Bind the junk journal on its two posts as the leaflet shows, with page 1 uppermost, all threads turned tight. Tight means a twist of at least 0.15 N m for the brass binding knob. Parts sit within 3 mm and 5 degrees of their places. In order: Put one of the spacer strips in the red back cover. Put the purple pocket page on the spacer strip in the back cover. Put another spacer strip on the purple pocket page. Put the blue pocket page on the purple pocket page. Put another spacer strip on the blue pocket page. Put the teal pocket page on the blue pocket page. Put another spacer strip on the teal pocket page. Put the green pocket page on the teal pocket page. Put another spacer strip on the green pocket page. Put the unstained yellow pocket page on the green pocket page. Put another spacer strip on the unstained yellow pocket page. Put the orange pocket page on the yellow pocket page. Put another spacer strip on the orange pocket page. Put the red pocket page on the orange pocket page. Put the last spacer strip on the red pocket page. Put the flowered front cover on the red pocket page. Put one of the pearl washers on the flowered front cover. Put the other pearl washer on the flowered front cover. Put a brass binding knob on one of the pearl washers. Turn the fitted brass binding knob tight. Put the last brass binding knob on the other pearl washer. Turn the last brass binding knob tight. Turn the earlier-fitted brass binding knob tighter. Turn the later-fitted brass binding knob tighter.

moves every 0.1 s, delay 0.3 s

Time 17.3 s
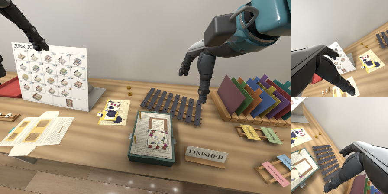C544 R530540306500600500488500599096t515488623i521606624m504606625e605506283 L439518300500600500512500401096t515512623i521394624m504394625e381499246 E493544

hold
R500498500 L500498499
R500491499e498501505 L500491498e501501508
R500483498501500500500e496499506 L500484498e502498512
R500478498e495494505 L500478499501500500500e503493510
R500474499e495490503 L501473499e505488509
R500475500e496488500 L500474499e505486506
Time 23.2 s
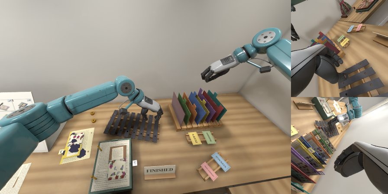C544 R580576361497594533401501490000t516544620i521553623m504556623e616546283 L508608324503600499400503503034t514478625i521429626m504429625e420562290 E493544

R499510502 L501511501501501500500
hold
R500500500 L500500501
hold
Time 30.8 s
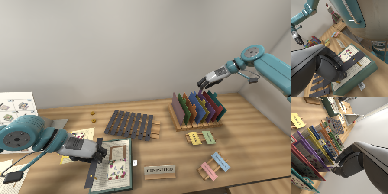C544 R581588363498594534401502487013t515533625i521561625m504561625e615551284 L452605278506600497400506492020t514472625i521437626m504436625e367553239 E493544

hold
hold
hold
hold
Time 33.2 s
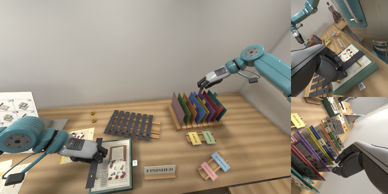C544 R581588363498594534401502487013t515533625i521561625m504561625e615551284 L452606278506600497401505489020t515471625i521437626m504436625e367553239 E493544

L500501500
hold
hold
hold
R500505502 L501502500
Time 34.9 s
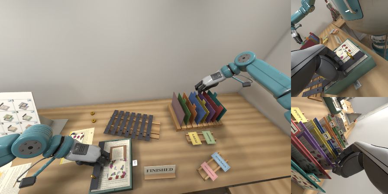C544 R582596366498594534401502487013t515533625i521561625m504561625e612554287 L452615278506600497401505489020t515471625i521437626m504436625e368556239 E493544

Rt500506500i500495500m500495500 Lt500499500i500501500
R499500500t500506500i500495500m500495500 Lt500501500i500499500m500499500
Rt500506500i500494500m500495500 Lt500501500i500499500
Rt500505500i500494500m500495500 Lt500502500i500498500m500498500
Rt500502499i500498499m500499499 Lt500502500i500497500m500497500
Rt500506498i500497498m500499499 Lt500505500i500493500m500494500
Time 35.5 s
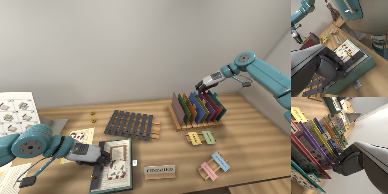C544 R581596366498594534401502487004t515538625i521557626m504556625e612554287 L452615278506600497401505489021t515472625i521436626m504436625e368556239 E493544

Rt501512495i499494497m500498498
Rt501513495i499492497m500496498
R500500500 Li500499499
hold
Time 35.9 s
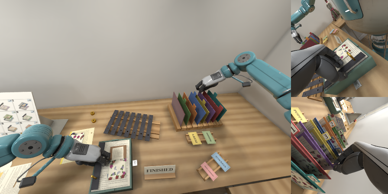C544 R581596366498594534401502487000t515540625i521554625m504554625e612554287 L452615278506600497401505489028t515475625i521432626m504432625e368556239 E493544

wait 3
R499500500 L500499500
L500495500
L500489500
R500496500 L500478500
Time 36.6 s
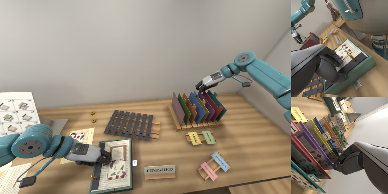C544 R581596366498594534401502487000t515542624i521553625m504554625e612554287 L452615278506600497401505489034t515478625i521428625m504429625e368556239 E493544

R499491500 L501467501
R499483500 L505460507
R499476500 L511462515500501500500
R498465500 L522479531500502500500
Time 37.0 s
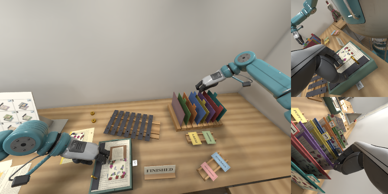C544 R581595366498594534401502487000t515541624i521553625m504554625e612554287 L452608278506600497401505489034t515478625i521428625m504429625e367554239 E493544

R497455500e500479504 L532497545500503500500
R497448500 L537507550500503500500e535514558
R497445500 L539509550501503500500e539510553
R496444499 L539510550501504500500
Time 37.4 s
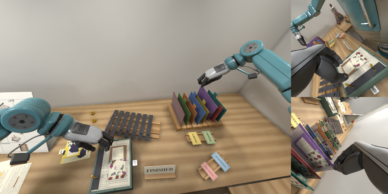C544 R580582366498594534401502487000t515541624i521553625m504554625e612550288 L459596288506600497401505492034t515478625i521428625m504429625e370553249 E493544

R495446495498501500500 L539512549501505500500
R493458478493507499500 L541514547502505500500
R490472458488513499500 L543515545502505501500
R487485445483518499500 L546518540502507501500
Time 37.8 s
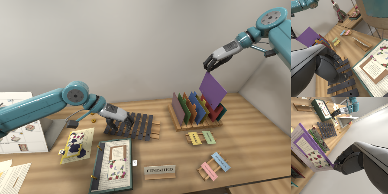C544 R579558365498594534401502487000t515541624i521553625m504554625e610539291 L476600309505600496400505497034t515478625i521428625m504429625e387558272 E493544

R484494440480521499500 L546522532503508501500
R480503441478522499500e521500474 L538527512503509500500e544508512
R478510444477523499500 L527530492503509500500
R476517449476523499500 L514527488502506500500
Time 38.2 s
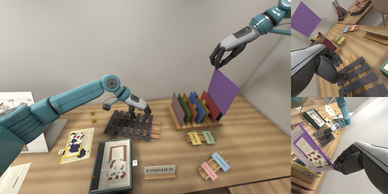C544 R574548346505599515400504507000t515541624i521553625m504554625e614536286 L494606327504600497400504507034t515478625i521428625m504429625e411561287 E493544

R475524455476524500500 L505520494
R475532462476524500500 L501511499
R474539466476523499500 L500504500
R473545472477523499500
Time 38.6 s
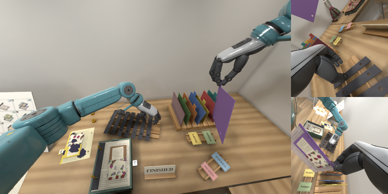C544 R565553322506598480408514537000t515541624i521553625m504553625e622536277 L505618326503600499402503518034t515478625i521428625m504429625e425566290 E493544

R473549479479522499500
R476546486482519499500
R480539491486515500500
R487527495490510500500
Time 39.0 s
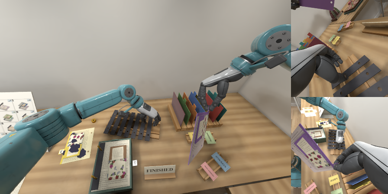C544 R553570307496586448426532559000t515541624i521553625m504553625e625540272 L505619326503600499402504518034t515478625i521428625m504429625e425567289 E493544

R492517497494506500500e499501502
R496508499498503500500e500499500
hold
hold
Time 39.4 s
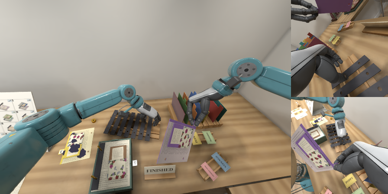C544 R546584303485574435438545565000t515541624i521553625m504553624e624545273 L505619326503600499402503518034t515478625i521428625m504429625e425567289 E493544

hold
Ri500491496 L502506500500500501500
L504512499
L505515498
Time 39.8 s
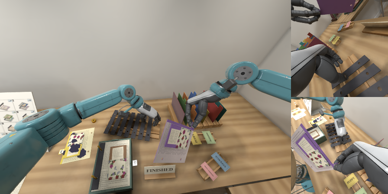C544 R545585303484574434439545566000t515541624i521553625m504553624e624545273 L504620326503600499402503517034t515478625i521428625m504429625e425567289 E493544

L504515499
L503513500
L503509499
L503506499
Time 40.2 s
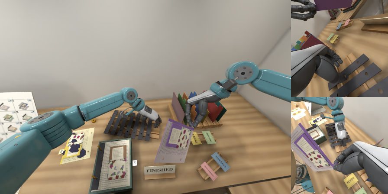C544 R545585303484574435439545566000t515541624i522553625m504553624e624545273 L506625325503600499402503518034t515478625i521428625m504429625e427569288 E493544

L502505499
hold
hold
hold
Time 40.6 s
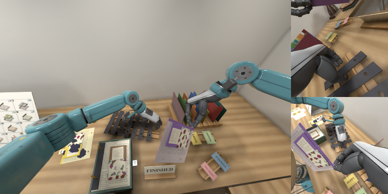C544 R545585303484574435439545566000t515541624i522553625m504553624e624545273 L507628325503600499402503518035t515478625i521428625m504429625e429571288 E493544

Lt500493500i500504500m500505500
hold
Li500504500m500505500
Lt500494499i500504500m500505500
Lt500495500i500504500m500505500
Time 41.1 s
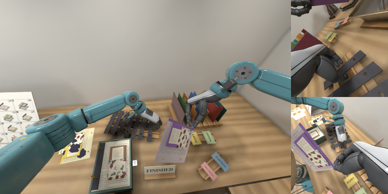C544 R545585303484574435439545566000t515541624i522553625m504553624e624545273 L507629325503600499402503517029t515475625i521430625m504431625e429571288 E493544

Lt501500500i500504500m500501500
Lt501497499i500501500m500501499
Lt501494498i500501499
hold
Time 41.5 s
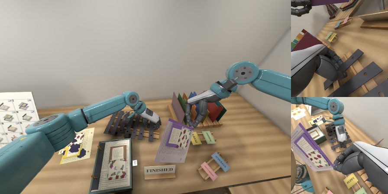C544 R545585303484574435439545566000t515541624i522553625m504553624e624545273 L507629325503600499402503517021t515471625i521434625m504436626e429571288 E493544

Lt500494498i500503499m500503499
Li500504499
Lt499495499
hold
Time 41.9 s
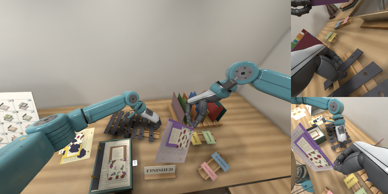C544 R545585303484574435439545566000t515541624i522553625m504553624e624545273 L507629325503600499402503517021t516470624i521433625m504435625e429571288 E493544

hold
L500498500
L500494500
L499484500
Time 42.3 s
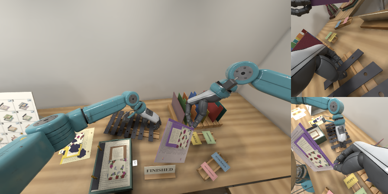C544 R545585303484574435439545566000t515541624i522553625m504553624e624545273 L507629325503600499402503517020t515470624i521434625m504435625e429571288 E493544

L499472500
L489464494e479482504
L472461483e459481498
L457462475e447483490
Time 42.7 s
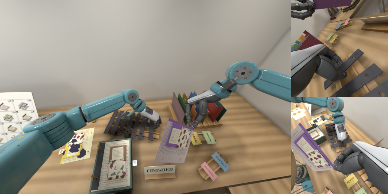C544 R545585303484574435439545566000t515541624i522553625m504553624e624545273 L507624325502600500402503517020t515470624i521434625m504435625e428570288 E493544

L450464472e444485482
L448466470e445485477
L448467469e449485473
L447467470e452484469
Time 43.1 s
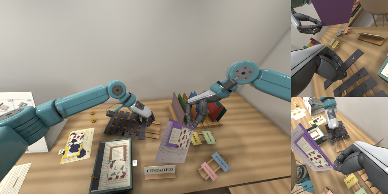C544 R545585303484574434439545566000t515541624i522553625m504553624e624545273 L494607318503600500402503517020t515470624i521434625m504435625e413562287 E493544

L447467470e455482464
L449468471e460482462
L452470472e465482461
L461476477
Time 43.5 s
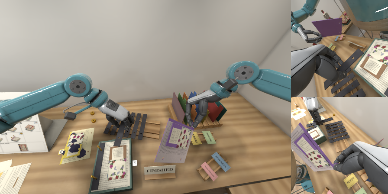C544 R545585303484574434439545566000t515541624i522553625m504553624e624545273 L471593305503600500402503517020t515470624i521434625m504435625e390556275 E493544

L474483485
L486491492
L494497497
hold
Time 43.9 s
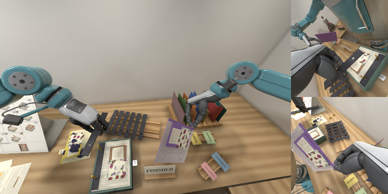C544 R545585303484574434439545566000t515541624i522553625m504553624e624545273 L453582294503600500402503517020t515470624i521434625m504435625e375549260 E493544

hold
hold
B495500500
B483501501
B471501501
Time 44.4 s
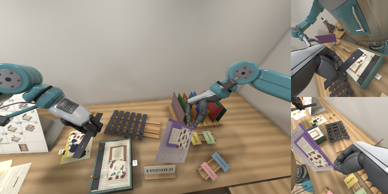C544 R545585303484574435439545566000t515541624i522553625m504553624e624545273 L451580293503600500402503518020t515470624i521434625m504435625e373547256 E493544

B466501501
B471501501
L500500502t501494499i500503500 B485500501
hold
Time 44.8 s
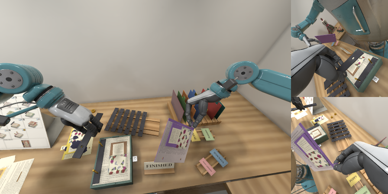C544 R545585303484574434439545565000t515541624i522553625m504553624e624545273 L451580292503600499402503518020t515470624i521434625m504435625e373547256 E493544

hold
hold
hold
hold
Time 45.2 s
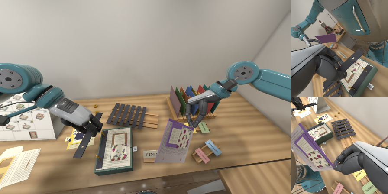C544 R545585303484574435439545566000t515541624i522553625m504553624e624545273 L451580293503600500402503517020t515470624i521434625m504435625e373547256 E493544

hold
R497501498498502500500
R493502494495505500500
R487504488491510499500
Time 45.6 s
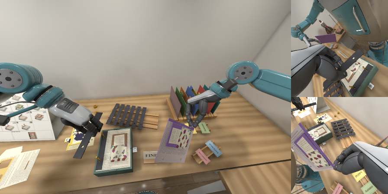C544 R545585303484574435439545566000t515541624i522553625m504553624e624545273 L451580293503600499402503518020t515470625i521434625m504435625e373547256 E493544

R482506484486514499500
R476508480482518499500
R472509478480522499500
R471510479479523499500
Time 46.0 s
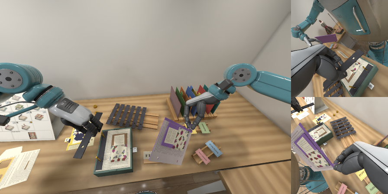C544 R542586301479569431445550567000t515541624i522553625m504553624e623546274 L451580293503600499402503518020t515470625i521434625m504435625e373547256 E493544

R471510481478523499500t502512495i498490496m501497499
R470510483478523499500
R470510485478523498500
R471511487478524498500
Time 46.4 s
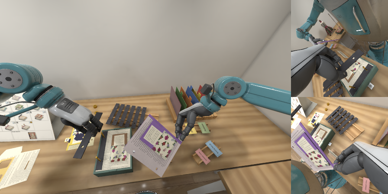C544 R530589291458548423466570563000t515541624i522553625m504553624e622549275 L451580293503600499402503518020t515470625i521434625m504435625e373547256 E493544

R470510488478524499500t501512496i500491496m500499500
R470510490478523499500e490511509
R471511492479522498500
R476515496482519498500
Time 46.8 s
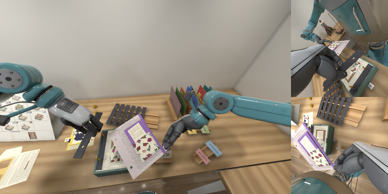C544 R516592285433525430486588545000t516541624i520553625m505553624e619554278 L451580293503600499402503518020t515470625i521434625m504435625e373547256 E493544

R482520497486515499500
R490521499492509500500
R497518500
R500510500
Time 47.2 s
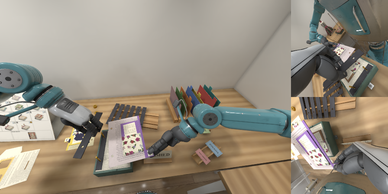C544 R503597282414508449499598518000t516541624i521553625m505553625e614560282 L451580293503600499402503518020t515470625i521434625m504435625e373547256 E493544

R500504500
hold
hold
R495499499
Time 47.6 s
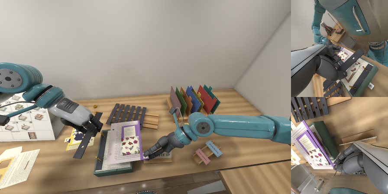C544 R500604282410504456500599511000t516541624i521553625m505553625e612564282 L451580293503600499402503518020t515470625i521434625m504435625e373547256 E493544

R490499499499500500500
R483499499497500500500m500497499
R479500498497500500500
R479501498
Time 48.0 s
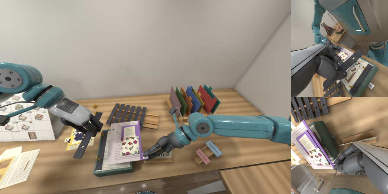C544 R499604282410505456500599511000t516541624i521553625m505553625e612564282 L451580293503600499402503518020t515470625i521434625m504435625e373547256 E493544

R482501498
R485501498
R488501498
R493501499
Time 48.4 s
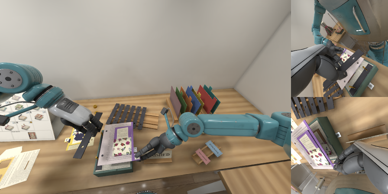C544 R491604281411503455500600508000t516541624i521553625m505553625e605568287 L451580293503600499402503517020t515470625i521434625m504435625e373547256 E493544

hold
hold
hold
hold
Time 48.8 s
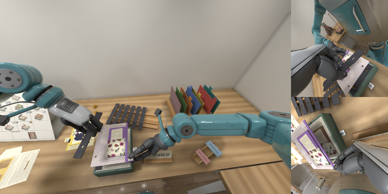C544 R486604281411503455500600508000t516541624i521553625m505553625e601570290 L451580293503600499402503518020t515470625i521434625m504435625e373547256 E493544

R500501500499499500500
R500503501
R500504501
R501503500
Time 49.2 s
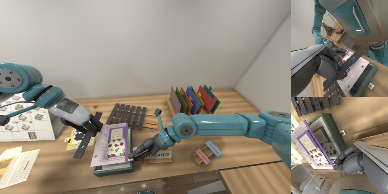C544 R486604281410503456500600508000t516541624i521553625m505553625e601570290 L451580293503600499402503518020t515470625i521434625m504435625e373547256 E493544

R501502500
R500501500
R498501500
R499501500
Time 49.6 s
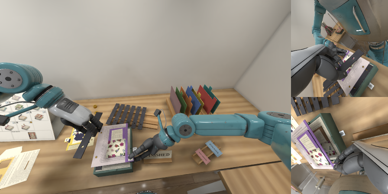C544 R486606281411503455500600507000t516541624i521553625m505553625e600570290 L451580293503600499402503518020t515470625i521434625m504435625e373547256 E493544

R500501499e500497502
R501501499
R500501500
R500501501
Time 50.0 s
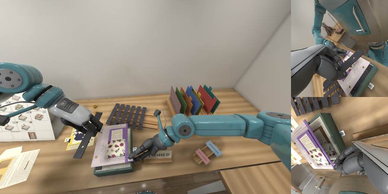C544 R486606281411503455500600507000t516541624i521553625m505553625e600571290 L451580293503600499402503518020t515470625i521434625m504435625e373547256 E493544

hold
Lt499494499i500504499
hold
hold
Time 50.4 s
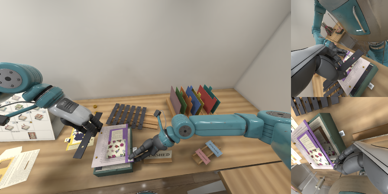C544 R486607281411503455500600507000t516541624i521553625m505553625e600570290 L451580293503600499402503518020t515470625i521434625m504435625e373547256 E493544

R500501500501500499500
R500502500501500498500
R500503499501500496500
R499504500501500493500
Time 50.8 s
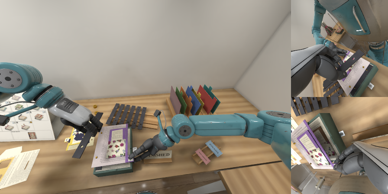C544 R486607281411503455500600507000t516541624i521553625m505553625e600570290 L451580293503600499402503518020t514471625i521435625m504435625e373547256 E493544

R498505500501500492500
R498505501501500493500
R499504500500500495500
R500503500500500496500
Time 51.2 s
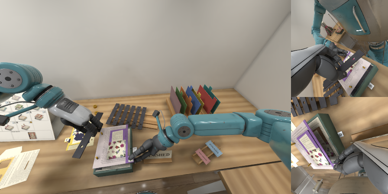C544 R486608281411509455506599508000t516541624i521553625m505553625e598569292 L451580293503600499402503518020t514471625i521435625m504435625e373547256 E493544

Lt501494498m501503500
hold
hold
hold
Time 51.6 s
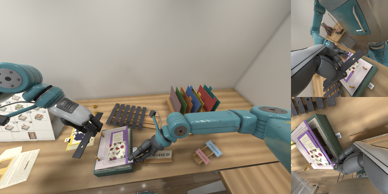C544 R485610281412517455514599509000t516541624i521553625m505553625e595568294 L451580293503600499402503518020t514471625i521435625m504435625e373547256 E493544

R500499499t500506498i499496498m500498499 L500505500500497500500
Rt501500500i500499500m500499500 L501511500500494500500
R500498500t500499500i500501500m500501500 L501521500500489500500
Rt500499500i500501500m500502500 L500530500500484500500
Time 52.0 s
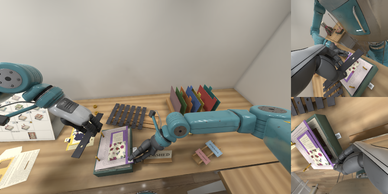C544 R485610281413517455515598509000t516541624i521553625m505553625e595568294 L451580293503600499402503518020t515470624i521435625m505435626e373547256 E493544

R500498500t500498500i500502500m500503500 L499536500500483500500
R501498500t500497500i500503500m500503500 L499537500500487500500
R506498503t500495500i500505500m500506500 L500531500500492500500
R511498506 L500521500
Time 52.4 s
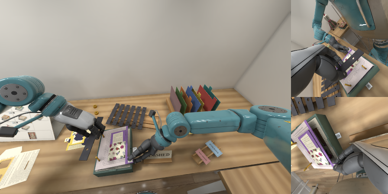C544 R485610281412517455515598509000t516539624i521555625m505554625e595568294 L451588293502600500400502502020t515470624i521435625m505435626e371550252 E493544

R516498509t499497500i500503500 L500510500t502494499
R519497510 L500503500
R516493508
R511486505t500499500
